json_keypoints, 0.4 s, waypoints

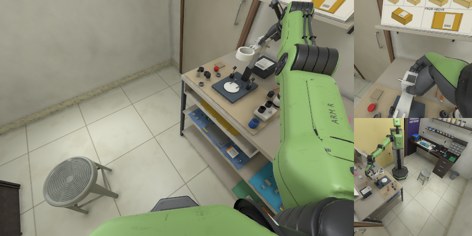R 775 -503 271, 46 20 -87, 47 -88 5, 38, tips 14 20 124, 23 73 125, 6 72 125, -11 43 55. Base. Camera 122 -8 615, 57 -6 -82, -11 -99 0
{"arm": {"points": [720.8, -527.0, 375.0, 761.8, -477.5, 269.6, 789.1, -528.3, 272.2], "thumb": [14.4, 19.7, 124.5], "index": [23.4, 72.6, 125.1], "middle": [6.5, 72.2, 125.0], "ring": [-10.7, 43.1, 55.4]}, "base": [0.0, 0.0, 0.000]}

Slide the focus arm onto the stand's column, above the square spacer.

{"arm": {"points": [721.5, -527.3, 368.5, 766.1, -484.0, 263.7, 786.4, -521.9, 265.5], "thumb": [20.7, 59.8, 109.4], "index": [21.5, 54.7, 120.2], "middle": [5.7, 53.9, 118.2], "ring": [-10.8, 43.2, 55.4]}}
